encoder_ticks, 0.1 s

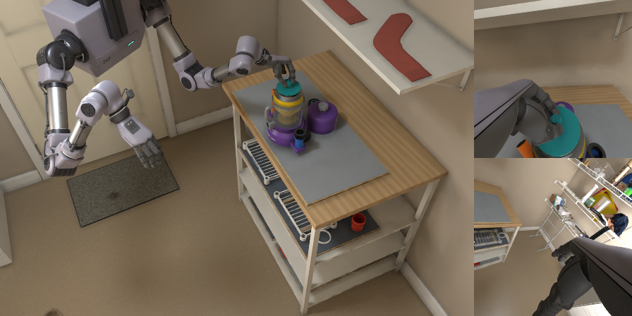R joints 33 37 127 -138 115 -156, 449 -260 365, 0 0 -100, 100 0 0, 96, tips 15 -12 123, 26 105 124, 5 106 125, -16 106 122, -40 102 103. L joints 31 -3 99 -36 -93 76, 600 346 296, 49 -7 -87, -17 -99 -2, 14, tips 15 -31 124, 22 -60 125, 5 -59 125, -12 -42 56, -28 -39 51. Torso joints 613. Base. Camera 1317 -869 1464, -42 51 -75, 80 59 -4
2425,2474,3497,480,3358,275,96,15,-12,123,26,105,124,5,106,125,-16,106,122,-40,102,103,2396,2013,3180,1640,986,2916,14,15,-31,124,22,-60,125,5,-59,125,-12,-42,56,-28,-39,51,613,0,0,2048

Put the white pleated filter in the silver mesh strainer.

2425,2474,3497,480,3358,274,96,15,-12,123,26,105,124,5,106,125,-16,106,122,-40,102,103,2385,2013,3176,1641,999,2925,0,17,-51,117,21,-48,121,5,-49,121,-12,-42,56,-27,-39,52,613,0,0,2048
